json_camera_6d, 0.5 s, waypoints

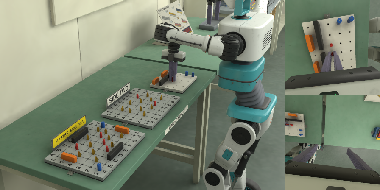R 443 -471 2371, 0 91 42, 50 -37 79, 128. L 174 -94 2184, 0 91 42, 89 19 -41, 11. Base. Camera 856, -1 -91 -42
{"right": {"position": [0.443, -0.471, 2.371], "rotation": [-0.868, -0.207, 0.452, 0.497, -0.369, 0.785], "gripper": 0.128}, "left": {"position": [0.174, -0.094, 2.184], "rotation": [0.449, -0.379, 0.809, 0.894, 0.188, -0.407], "gripper": 0.011}, "base": [0.000, 0.000, 0.000]}

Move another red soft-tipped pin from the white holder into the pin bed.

{"right": {"position": [0.443, -0.471, 2.371], "rotation": [-0.868, -0.207, 0.452, 0.497, -0.369, 0.785], "gripper": 0.128}, "left": {"position": [0.170, -0.127, 2.160], "rotation": [0.448, -0.381, 0.809, 0.894, 0.187, -0.406], "gripper": 0.000}, "base": [0.000, 0.000, 0.000]}
